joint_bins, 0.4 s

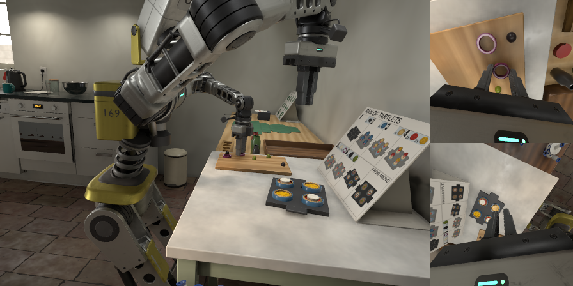R joints 131 42 -104 92 -59 104 -67, 420 -207 313, 0 0 -100, -89 -45 0, 12. L joints 109 74 -121 127 -94 77 23, 334 294 38, 0 0 -100, 50 87 0, 36. Torso joints 379. Base. Camera 219 -833 362, 0 97 -25, 100 1 5

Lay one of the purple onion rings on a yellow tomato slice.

128 128 128 128 128 128 128 27 128 92 143 114 147 130 147 77 128 128 128 128
